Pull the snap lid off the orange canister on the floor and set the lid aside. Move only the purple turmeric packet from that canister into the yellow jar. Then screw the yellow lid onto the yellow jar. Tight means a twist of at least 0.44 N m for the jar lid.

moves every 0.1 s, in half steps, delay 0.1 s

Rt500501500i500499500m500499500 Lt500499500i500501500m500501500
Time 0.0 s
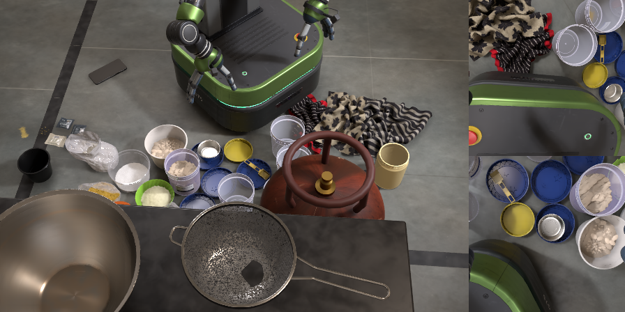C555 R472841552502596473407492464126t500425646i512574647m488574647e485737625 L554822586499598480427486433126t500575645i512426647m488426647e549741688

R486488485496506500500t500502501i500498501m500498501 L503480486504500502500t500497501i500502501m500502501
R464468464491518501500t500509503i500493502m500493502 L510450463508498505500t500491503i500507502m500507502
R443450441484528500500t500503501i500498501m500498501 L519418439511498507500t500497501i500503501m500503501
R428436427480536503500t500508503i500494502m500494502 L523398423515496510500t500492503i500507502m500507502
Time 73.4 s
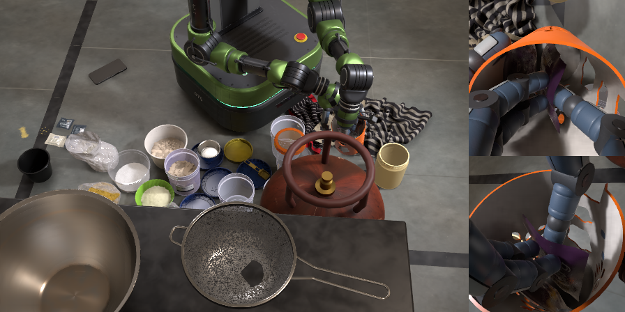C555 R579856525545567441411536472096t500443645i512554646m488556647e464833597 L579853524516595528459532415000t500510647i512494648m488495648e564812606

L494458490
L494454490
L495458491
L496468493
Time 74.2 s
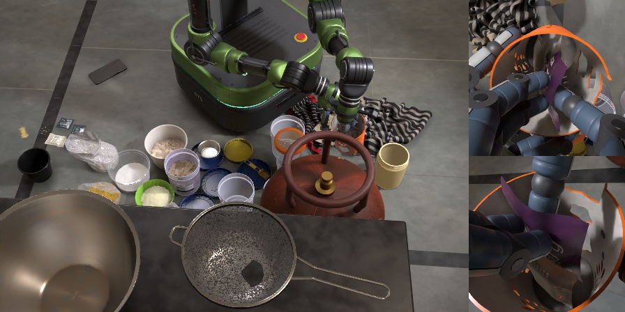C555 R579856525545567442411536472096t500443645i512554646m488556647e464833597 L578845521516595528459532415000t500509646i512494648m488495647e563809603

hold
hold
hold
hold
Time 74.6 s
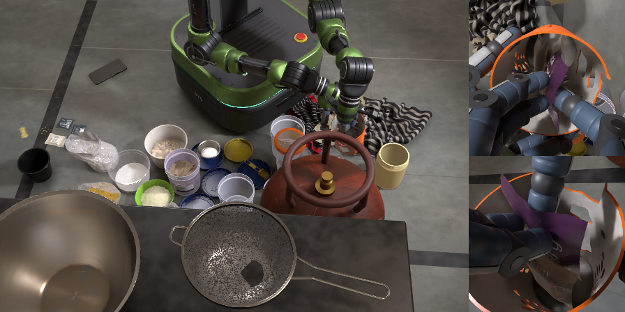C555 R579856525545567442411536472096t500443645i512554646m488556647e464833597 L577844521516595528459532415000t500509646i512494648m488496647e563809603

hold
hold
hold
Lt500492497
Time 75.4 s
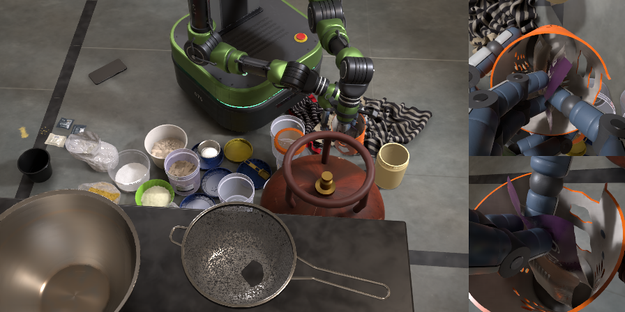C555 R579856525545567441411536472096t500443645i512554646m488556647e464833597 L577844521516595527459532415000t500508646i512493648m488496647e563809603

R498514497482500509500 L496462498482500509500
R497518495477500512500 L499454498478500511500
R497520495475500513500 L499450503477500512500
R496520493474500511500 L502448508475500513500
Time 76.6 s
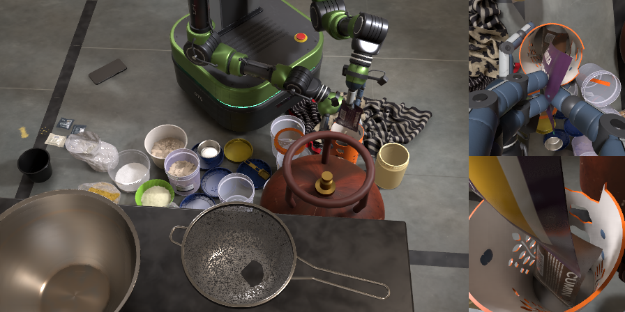C555 R576864520534549419407508465096t500443645i512554646m488556647e463832597 L579824526499600491457492410000t500508646i512492648m488495648e568817615

R392494434499524498500 L525500503498506501500
R380492426502526499500 L544520504501508502500
R374492424502528499500 L562538502503512501500
R372490421502528499500 L577554503503516501500
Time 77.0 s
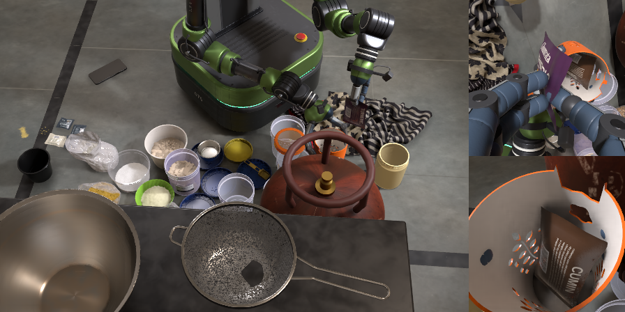C555 R562864512526548416404508475096t500443645i512554646m488556647e458832601 L582823526498600490454491412000t500508646i512492648m488495648e570817616

R371492422501528497500 L588566503502518499500
R370490420501530497500 L595574503502518499500
R370492420501530497500 L597576502502520499500
R370490420501530497500 L597578502503520501500
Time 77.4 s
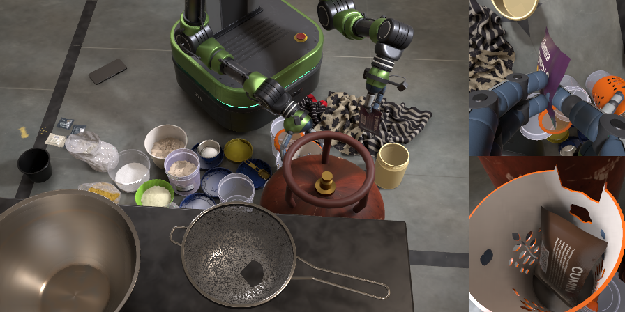C555 R541863500514549414401510489096t500443645i512554646m488556647e456831607 L595833526497600492447492416000t500508646i512492648m488495648e575817617

R371492422501530497500 L595578503503520501500
R369492423502530499500 L592574505502518499500
R368492426502530499500 L586570504502518499500
R371490431502528499500 L572562503500514500500
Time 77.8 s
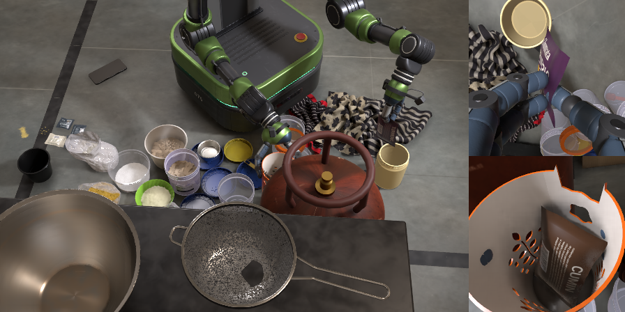C555 R518862486500550413401511507096t500443645i512554646m488556647e461831611 L612847526496600495437493423000t500508646i512493648m488494648e584813615

R378492438501526497500 L555550502500512500500
R397492450501522497500 L536536502
R422494463502518499500 L520524502
R450496476502512499500
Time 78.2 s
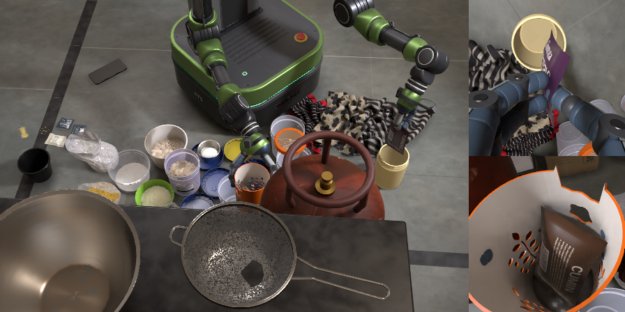C555 R500861477489551415403513520096t500443645i512554646m488556647e465831610 L621855526495600495432494427000t500508646i512493648m488494648e588810614

L503506501
R488498496
hold
hold
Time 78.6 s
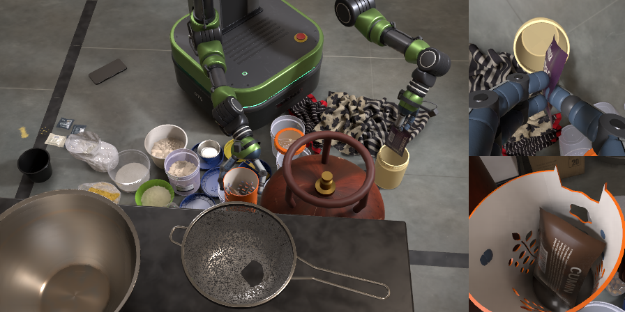C555 R495861474486551415404513524096t500443645i512554646m488556647e466831610 L621857526496600495432494427000t500507646i512493648m488494648e588810614

hold
R500498500
hold
L500496500
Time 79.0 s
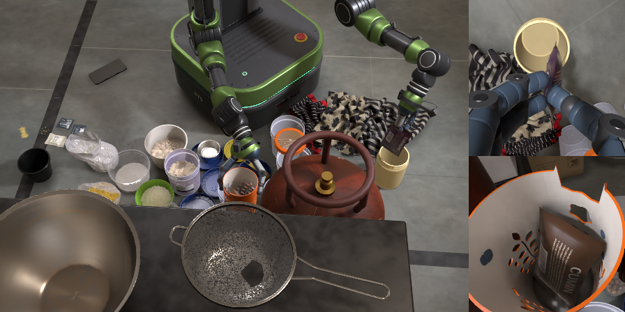C555 R495860474486551415404513524096t500443645i512554646m488556647e466831610 L621857526496600495432494427000t500507646i512493648m488494648e588810614

R500500500
hold
hold
hold
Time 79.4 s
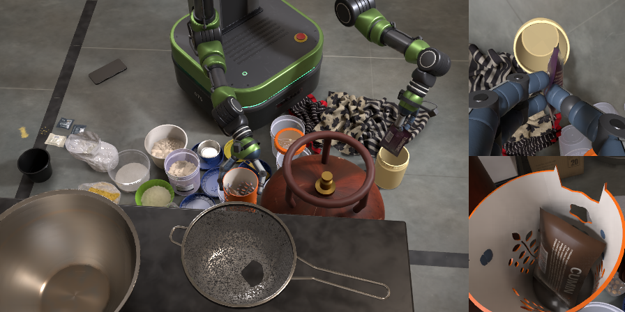C555 R495861474486552415404513524096t500443645i512554646m488556647e466831610 L621856526496600495432494427000t500507646i512493648m488493648e588810614

hold
hold
hold
hold
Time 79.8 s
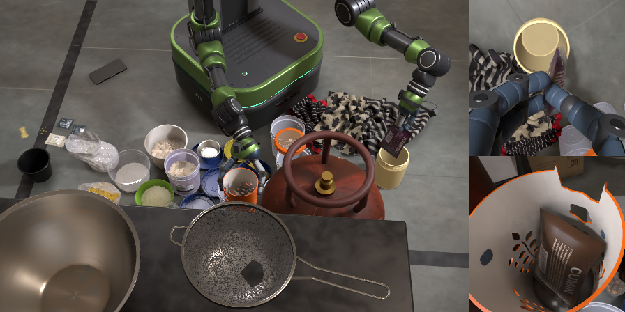C555 R495861474486551415404513524096t500443645i512554646m488556647e466831610 L621856526496600495432494427000t500507646i512493648m488493648e588810614

hold
hold
hold
hold
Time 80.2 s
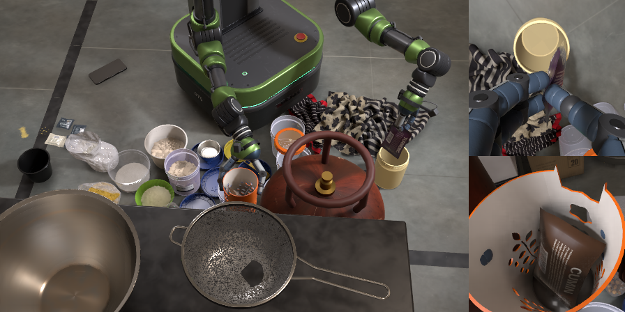C555 R495861474486551415404513524096t500443645i512554646m488556647e466831610 L621856526496600495432494427000t500507646i512493648m488494648e588810614

hold
hold
hold
hold
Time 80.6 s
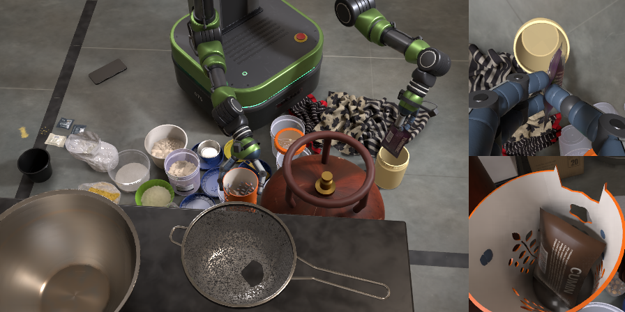C555 R495861474486551415404513524096t500443645i512554646m488556647e466831610 L621856526496600495432494427000t500507646i512493648m488493648e588810614

hold
hold
hold
hold
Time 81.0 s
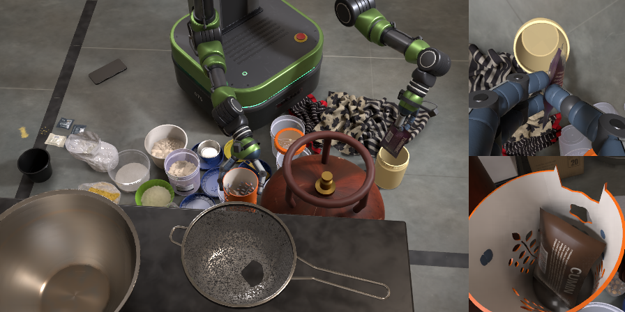C555 R495861474486551415404513524096t500443645i512554646m488556647e466831610 L621856526496600495432494427000t500507646i512493648m488494648e588810614

hold
hold
hold
hold
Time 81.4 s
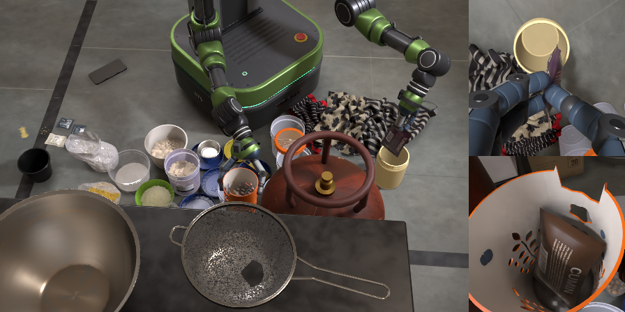C555 R495861474486551415404513524096t500443645i512554646m488556647e466831610 L621856526496600495432494427000t500507646i512494648m488494648e588810614

hold
hold
hold
hold
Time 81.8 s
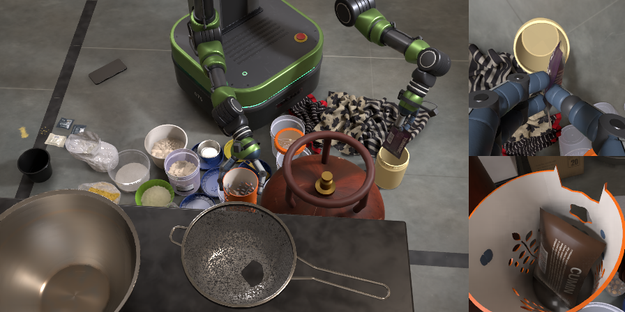C555 R495861474486551415404513524096t500443645i512554646m488556647e466831610 L621856526496600495432494427000t500508646i512494648m488494648e588810614

hold
hold
hold
hold
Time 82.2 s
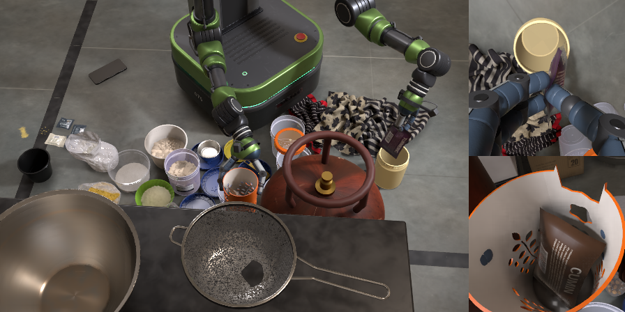C555 R495861474486551415404513524096t500443645i512554646m488556647e466831610 L621856526496600495432494427000t500508646i512494648m488493648e588810614

hold
hold
hold
hold
